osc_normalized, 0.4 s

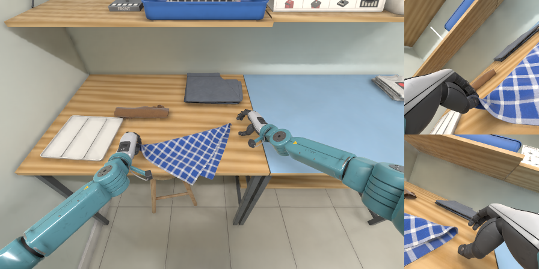R 679 -162 822, 44 42 -80, 88 1 48, 49, tips 15 15 124, 21 79 125, 4 79 126. L 567 244 831, 56 6 -82, -82 -8 -57, 0, tips 15 -43 123, 21 -54 125, 4 -53 124. Base. Head 0 49. Camera 142 0 1373, 66 0 -75, 0 -100 0

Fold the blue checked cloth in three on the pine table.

[-0.094, -0.065, 0.193, -0.125, -0.054, -0.050, -0.04, 0.000, 0.000, 0.000, 0.000, 0.000, 0.000, 0.000, 0.000, 0.000, 0.000, 0.000, 0.000, 0.000, 0.000, 0.000, 1.00, 0.000, 0.000, 0.000, 0.000, 0.000, 0.000, 0.000, 0.000, 0.000, 0.000, 0.000, 0.000, 0.000, 0.000]
